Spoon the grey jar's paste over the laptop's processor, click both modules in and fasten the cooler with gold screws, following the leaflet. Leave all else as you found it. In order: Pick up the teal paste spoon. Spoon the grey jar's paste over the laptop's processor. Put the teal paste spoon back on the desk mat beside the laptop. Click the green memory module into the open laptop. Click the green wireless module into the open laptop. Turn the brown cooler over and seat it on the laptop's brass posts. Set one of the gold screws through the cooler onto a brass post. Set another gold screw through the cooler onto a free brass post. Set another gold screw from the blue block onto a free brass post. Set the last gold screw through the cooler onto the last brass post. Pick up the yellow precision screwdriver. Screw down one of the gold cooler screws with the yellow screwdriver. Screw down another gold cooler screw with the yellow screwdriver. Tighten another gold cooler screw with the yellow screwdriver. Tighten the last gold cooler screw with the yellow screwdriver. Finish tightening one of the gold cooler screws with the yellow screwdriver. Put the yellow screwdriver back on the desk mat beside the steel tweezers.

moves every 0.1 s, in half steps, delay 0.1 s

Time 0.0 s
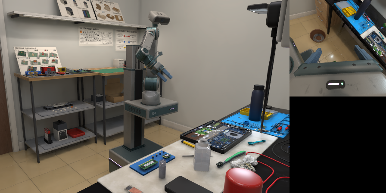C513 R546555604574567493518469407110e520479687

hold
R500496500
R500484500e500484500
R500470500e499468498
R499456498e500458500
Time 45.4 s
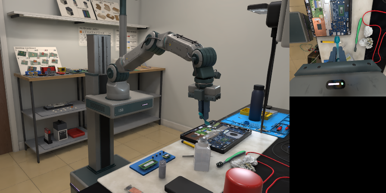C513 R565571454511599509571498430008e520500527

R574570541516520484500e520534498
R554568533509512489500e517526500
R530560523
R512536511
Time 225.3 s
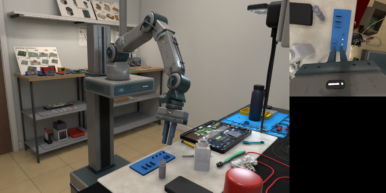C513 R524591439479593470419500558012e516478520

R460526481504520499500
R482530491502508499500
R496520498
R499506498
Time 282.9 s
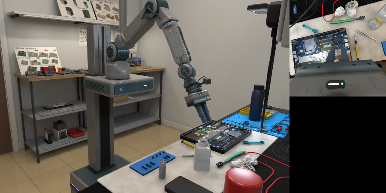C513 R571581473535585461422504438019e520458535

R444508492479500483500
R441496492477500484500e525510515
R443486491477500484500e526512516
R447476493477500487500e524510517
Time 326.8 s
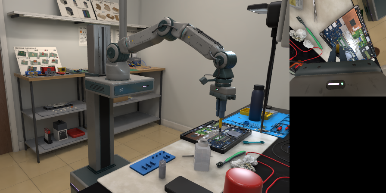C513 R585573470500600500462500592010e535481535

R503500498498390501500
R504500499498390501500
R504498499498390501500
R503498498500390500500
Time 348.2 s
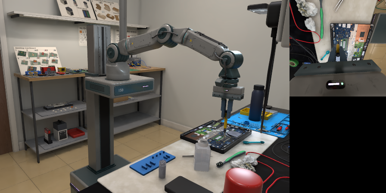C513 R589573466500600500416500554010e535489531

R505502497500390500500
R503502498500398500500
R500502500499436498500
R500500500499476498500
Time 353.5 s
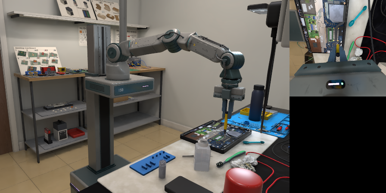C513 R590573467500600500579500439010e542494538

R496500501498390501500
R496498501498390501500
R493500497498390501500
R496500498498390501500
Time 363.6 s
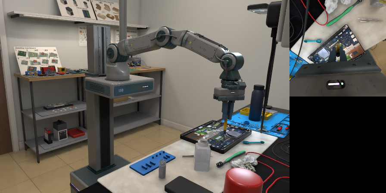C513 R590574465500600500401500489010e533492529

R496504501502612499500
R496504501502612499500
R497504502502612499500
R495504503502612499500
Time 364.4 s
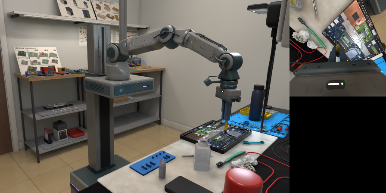C513 R589574466500600500492500600010e537491534

R501504504503610501500
R501504504503610501500
R501504504503612501500
R501504504502612499500e516510516
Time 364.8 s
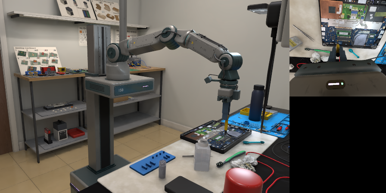C513 R589574467500600499566500575010e539491536

R502504503503612501500
R501504502504612499500
R501504502503612498500
R503504501502612499500
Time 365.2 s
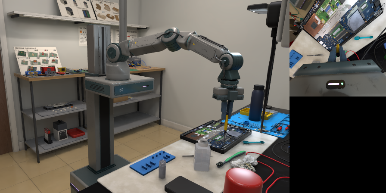C513 R590574467500600499600500504010e542493538

R503504501503610501500
R504504499503610501500
R502504499502612499500
R502504499502612499500e507518500
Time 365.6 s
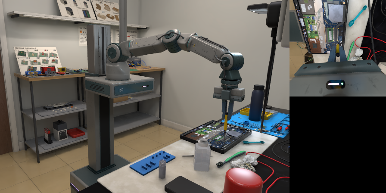C513 R591574467500600499572499431010e543495539

R498504497503612498500
R499504496504610499500
R499504496503604501500
R501502497501566502500
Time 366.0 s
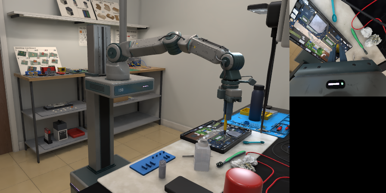C513 R591574466500600500500500400010e543498539

R497498499500526500500
R497496499
R500492500500494500500
R500494500500456500500
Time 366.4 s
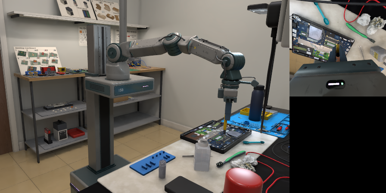C513 R591574466500600500471500404010e543499539

R499496503500416500500e499494503
R498498504498394501500
R499500506498390501500
R498500504498390501500
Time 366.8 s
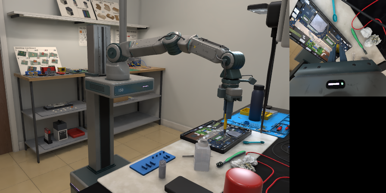C513 R591573467500600500521500402010e543497539

R495500503498390501500
R497498502498390501500
R494498502498390501500e498490497
R493500500498390501500
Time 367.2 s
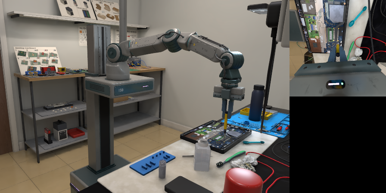C513 R590573467500600499585500448010e542494539

R496500501498390501500
R499498498499390503500
R498500497499390503500
R496500498498390501500
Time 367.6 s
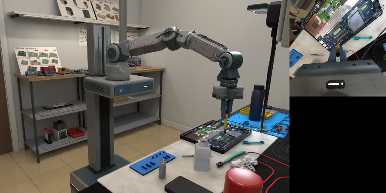C513 R589573467500600500597500525010e541492538

R497498499498390501500
R498498497498390501500e495496496
R497500495498390501500
R499500496498390501500
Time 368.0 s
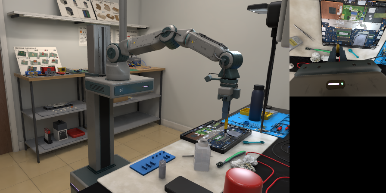C513 R589573467500600500549500587010e539491536

R499498496498390501500
R499500496498390501500
R501500497498390501500
R503500498498392501500
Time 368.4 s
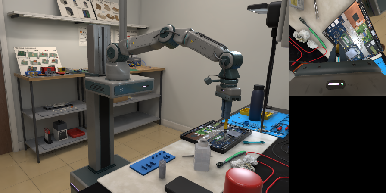C513 R589573466500600500471500596010e537490533

R503498498498392501500
R503500498498390501500
R503498498498390501500
R503500498500390500500
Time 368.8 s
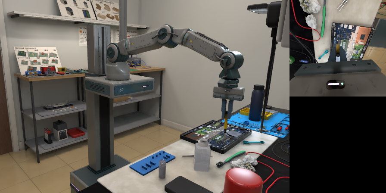C513 R589573465500600499411500546010e534490530

R503500498500398500500e494506495
R502500499500434500500
hold
R500500500500496500500
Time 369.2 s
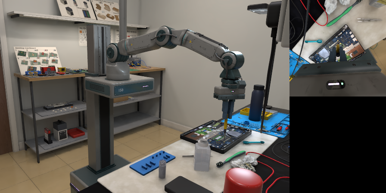C513 R590573465500600500402500480010e533491529

hold
hold
R500504500
R500506500
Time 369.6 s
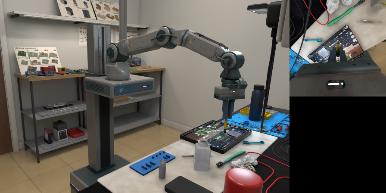C513 R590573465500600500402500478010e533492529

R500508500
R500506500
hold
hold
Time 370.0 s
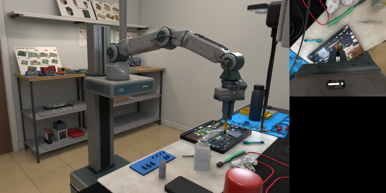C513 R590574465500600500402500478010e533492528

R498504501500544500500
R497504502500588500500
R496504501502608499500
R496504501502610499500
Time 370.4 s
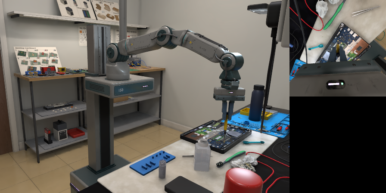C513 R590574465500600499402500518010e534492529

R495504503502612499500
R497504502503612501500
R498504504503612501500
R498504504502610499500
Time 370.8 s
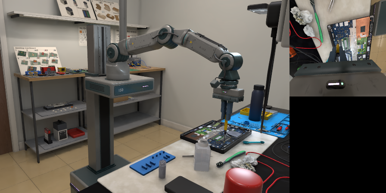C513 R589574465500600500445500584010e535491531

R498504504502610499500e514502517
R499504506502610499500
R501504504503610501500
R501504504503612501500
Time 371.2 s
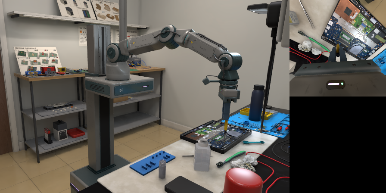C513 R589574466500600499522501598010e538490534

R501504504502612499500
R501504504502610499500
R502504503502610499500
R503504501504610499500
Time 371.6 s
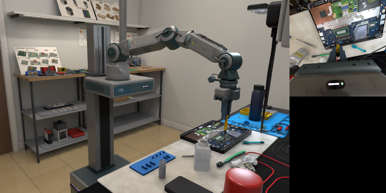C513 R589574467500600499586500551010e540491537

R506504501503610501500e510522508
R504504502502610499500
R503504501502610499500
R503504501502610499500
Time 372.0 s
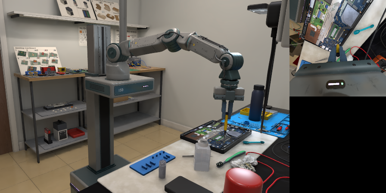C513 R590574467500600499596500473010e542494538

R503506501502610499500
R502506499502610499500
R501506497503610498500
R501506494504610499500e502526499
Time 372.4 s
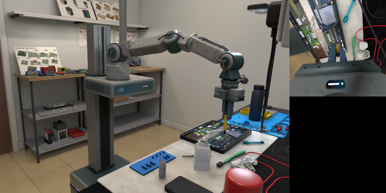C513 R591574467500600499548499412010e543496539

R502506496503610501500
R499504496503602501500
R499502498500566500500
R499498498500526500500
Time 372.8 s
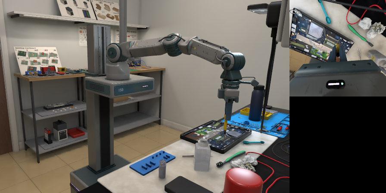C513 R591574466500600500475500403010e543500539

R500496500
R500492500500492500500
R499494503500454500500
R499496503500414500500
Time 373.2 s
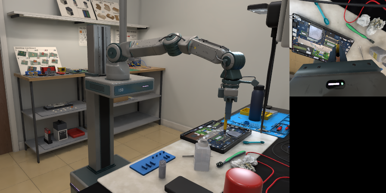C513 R591573466500600500476500403010e543499539

R498498504498394501500
R498498504498392501500
R498500504498390501500
R497500502498390501500e500492500
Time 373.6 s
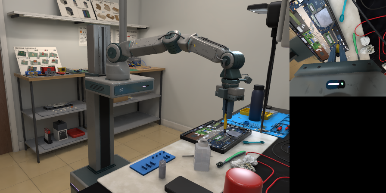C513 R591573467500600500549500413010e543496539

R497498502498390501500
R495498503498390501500
R494500502498390501500
R494500499498390501500
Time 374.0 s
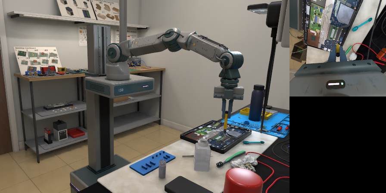C513 R590573467500600499597500475010e542494539

R499500498499390503500
R496500498499390503500
R496500498498390501500e494492495
R498498497500390500500
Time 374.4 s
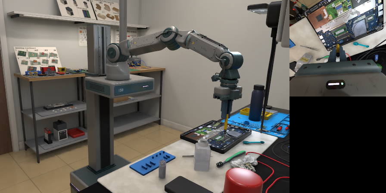C513 R589573467500600500585500553010e540492537

R498498497498390501500
R497500495498392501500
R499498496498390501500
R499500496498390501500
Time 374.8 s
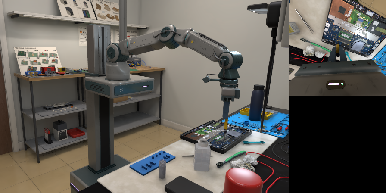C513 R589573466500600500521500598010e538490535

R499500496498390501500
R502500499498390501500e495502489
R503498498498390501500
R505500497498390501500
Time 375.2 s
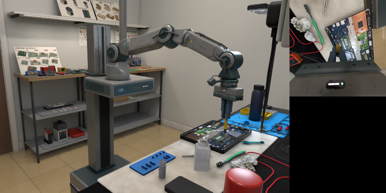C513 R589573466499600500444500583010e536490532

R503500498498390501500
R502500496500390500500
R504498499500390500500
R504500499498398501500e496502498
